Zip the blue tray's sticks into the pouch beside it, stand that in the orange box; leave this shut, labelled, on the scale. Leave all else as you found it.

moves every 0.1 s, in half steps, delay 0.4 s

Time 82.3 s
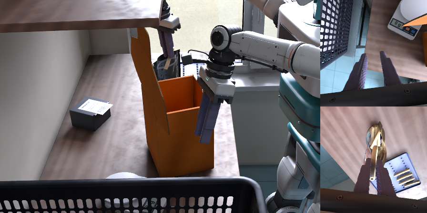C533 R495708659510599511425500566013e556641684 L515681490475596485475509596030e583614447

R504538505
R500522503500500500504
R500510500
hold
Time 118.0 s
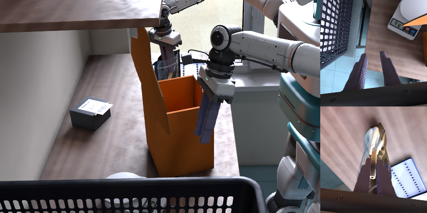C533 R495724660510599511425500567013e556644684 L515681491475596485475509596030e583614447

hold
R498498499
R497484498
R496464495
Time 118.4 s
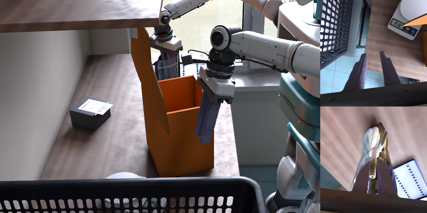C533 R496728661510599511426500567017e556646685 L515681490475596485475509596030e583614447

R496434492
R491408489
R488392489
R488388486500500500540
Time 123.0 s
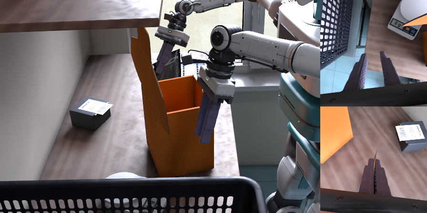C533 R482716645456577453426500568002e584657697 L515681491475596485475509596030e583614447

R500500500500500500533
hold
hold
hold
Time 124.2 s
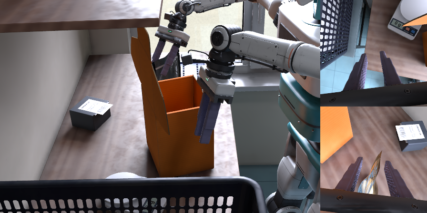C533 R484716647456577453426500568052e586659697 L514682490475596485475509596030e583614447

R500500500500500500460
R502498501500502500460
R500500500500500500460
hold
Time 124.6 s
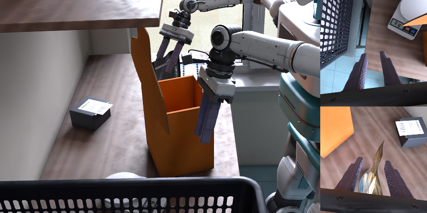C533 R486716650456577453426500568052e589661697 L514681490475596485475509596030e583614447

hold
R500500500500502500467
hold
hold
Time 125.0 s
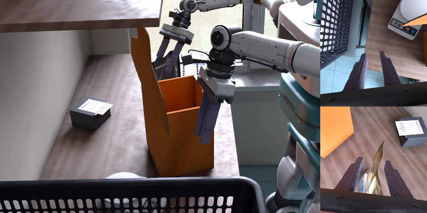C533 R486716650456577453426500568043e590661697 L515681491475596485475509596030e583614447

hold
hold
R500500500500500500540
R500500500500500500540
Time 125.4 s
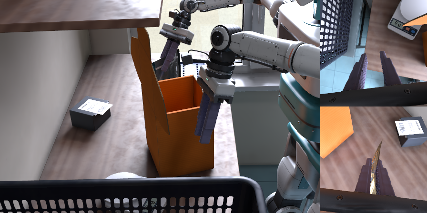C533 R486716650456577453427500568002e590661697 L515681491475596485475509596030e583614447

R500500500500500500540
R500500500500498500540
R500500500500498500523
hold
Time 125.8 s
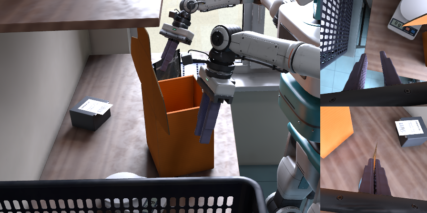C533 R486716650456577453427500568002e590661697 L515681491475596485475509596030e583614447

R503500502
R513500512
R524500528
R543500546
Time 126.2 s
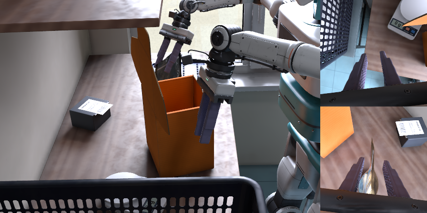C533 R486716650456577453426500568044e589661697 L515681491475596485475509596030e583614447

R555500560
R548500552
R531500535e531522495
R514500515e510514497
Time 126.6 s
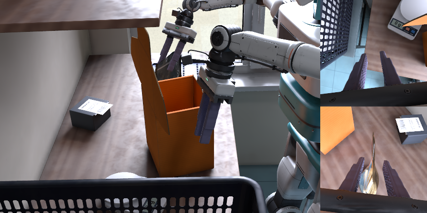C533 R490716655456577453426500568044e593662698 L514681490475596485475509596030e583614447

Re503502500
R500500500
R500500500500502500460
R500500500500502500460
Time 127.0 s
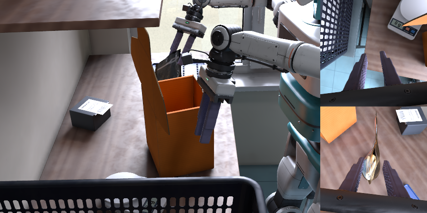C533 R500716664456576453426500568044e604668697 L515681491475596485475509596030e583614447

R500500500500500500460
hold
R500500500500500500477
hold
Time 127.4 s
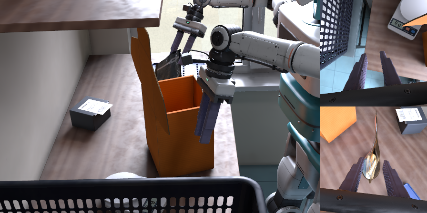C533 R500716664456577453427500568044e604668697 L515681490475596485475509596030e583614447

hold
hold
hold
hold
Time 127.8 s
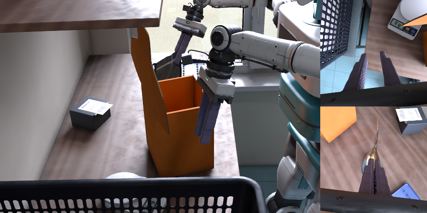C533 R500716664456577453427500568002e605668697 L515681491475596485475509596030e583614447

R500500500500500500528
hold
hold
hold
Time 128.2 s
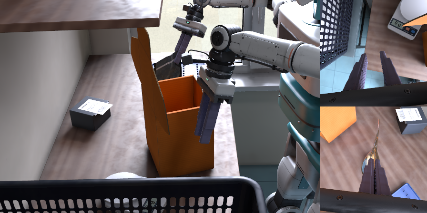C533 R500716664456577453427500568002e605668697 L515681491475596485475509596030e583614447

hold
hold
R497500498
R483500483
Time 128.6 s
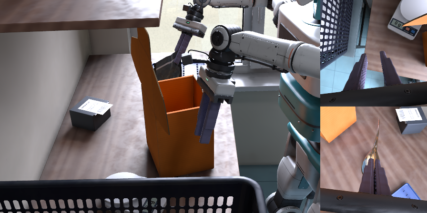C533 R500716664456577453427500568019e605668697 L515681491475596485475509596030e583614447

R471500469
R479500475
R493502490
R500500500
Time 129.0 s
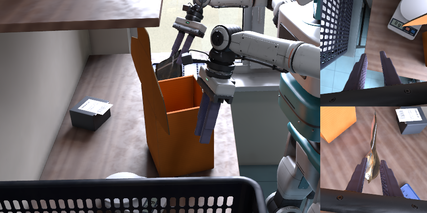C533 R499716664456577453427500568030e604668697 L515681491475596485475509596030e583614447

R502500501500500500470
R500500500
hold
hold
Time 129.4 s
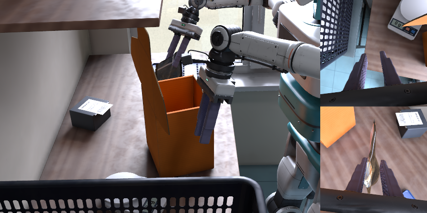C533 R495716659456577453427500568030e600666697 L515681490475596485475509596030e583614447

hold
hold
R500500500500500500520
hold
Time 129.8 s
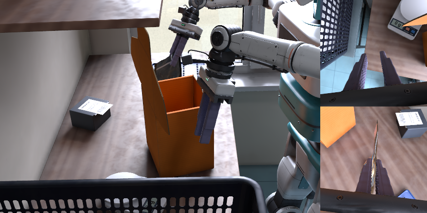C533 R495716660456577453427500568002e600666697 L515681490475596485475509596030e583614447

hold
hold
hold
hold
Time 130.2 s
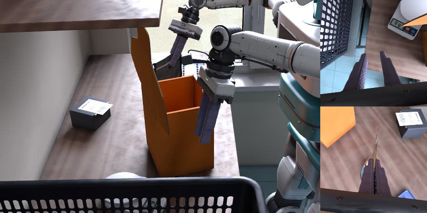C533 R495716660456577453427500568002e600666697 L515681490475596485475509596030e583614447

R497500498
R483500483
R471500469
R478500476
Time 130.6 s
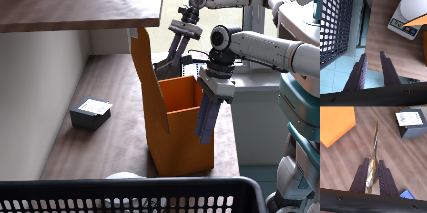C533 R495716660456577453427500568022e600666697 L515681490475596485475509596030e583614447

hold
hold
R500500500499500502478
hold
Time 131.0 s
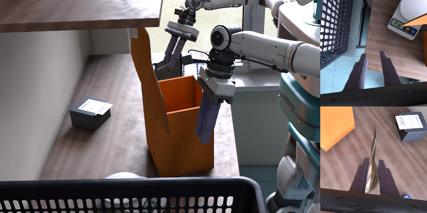C533 R491716655456577453427500568022e596664698 L514681490475596485475509596030e583614447

hold
hold
hold
hold
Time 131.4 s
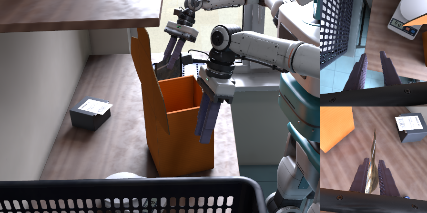C533 R491716655456576453427500568022e595663698 L515681491475596485475509596030e583614447

hold
hold
R500478500 L496498502500508497500
R500454503 L494498505500516497500
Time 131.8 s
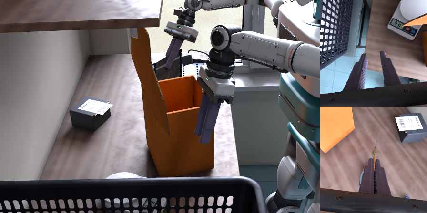C533 R491716655456576453427500568002e595663698 L515681491475596485475509596030e583614447

R505438516498506499500 L487496511499530494500
R510430534498512499500e513512499 L481494513499542492500
R515434548500516500500e521520498 L479492515497548490500
R520440551500518500500 L478492516497550490500
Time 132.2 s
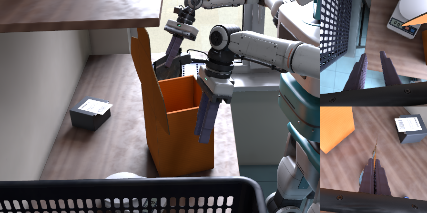C533 R491711655456576453427500568002e595663698 L514681491476596486481510598030e583614447

R523442529498516499500 L478492516498552489500
R523440502498510499500 L477492515498552489500
R522434466 L478492514498552489500
R522432439500496500500 L479492515497552490500
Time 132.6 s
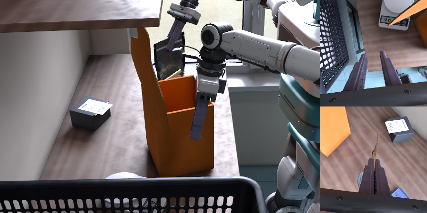C533 R494696665451576458435500576002e600666697 L509679494479597492517512598030e579616448

R522432425500494500500 L479492515497552490500
R523432420498492499500 L478492514497552490500
R522432419498492499500 L478492514497552490500
R523432418500492500500 L479492515498552489500
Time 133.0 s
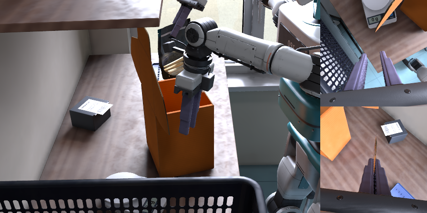C533 R499684661449576460439501579002e600666697 L505678497485599497551510586030e574618451

R523430418500492500500 L481492513498550489500
R522430419498490499500 L482492511499546492500
R523432420498490499500 L487494508499534494500
R523432420500492500500 L492498504498520496500
